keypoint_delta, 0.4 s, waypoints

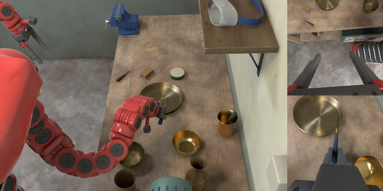R -1 1088 937, 28 84 46, 92 -9 -38, 14. L -490 848 1108, 39 92 -3, -5 -1 -100, 80. Camera 2062, -5 71 70, 100 7 0

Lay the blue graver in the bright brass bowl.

R567506389557482496523489494 L500500500500500500500500500
